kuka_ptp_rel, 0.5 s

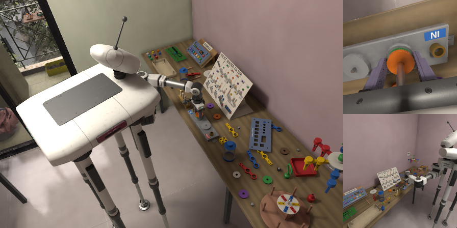R joints -63 86 98 123 98 86 137, 642 7 63, 1 0 -100, 31 95 1, 49. Torso joints 667. Base. Camera -228 -920 1334, 41 58 -70, 76 -65 -10

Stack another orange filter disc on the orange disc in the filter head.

PTP_REL {A1 -0.10, A2 1.39, A3 -2.10, A4 0.52, A5 -2.27, A6 1.01, A7 -0.13}
GRIP(63.6)
